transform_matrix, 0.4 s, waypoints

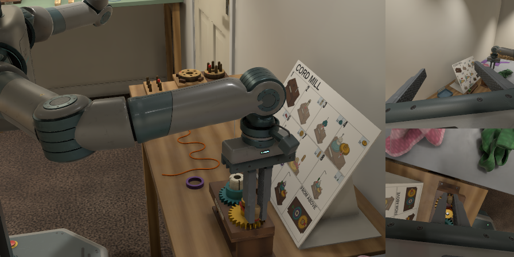R 588 -661 120, -1 0 -100, -99 -15 1, 15. L 498 160 469, 68 -73 -7, -72 -68 12, 128. Base. Camera 320 -1430 727, 17 87 -46, 98 -20 -2
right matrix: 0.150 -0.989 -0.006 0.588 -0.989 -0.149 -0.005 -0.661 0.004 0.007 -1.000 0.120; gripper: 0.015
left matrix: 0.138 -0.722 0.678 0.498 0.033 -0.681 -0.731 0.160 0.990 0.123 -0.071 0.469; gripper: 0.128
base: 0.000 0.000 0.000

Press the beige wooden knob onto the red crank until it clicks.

right matrix: 0.150 -0.989 -0.006 0.588 -0.989 -0.150 0.005 -0.659 -0.006 0.005 -1.000 0.130; gripper: 0.009
left matrix: 0.138 -0.722 0.678 0.500 0.032 -0.681 -0.731 0.158 0.990 0.123 -0.071 0.469
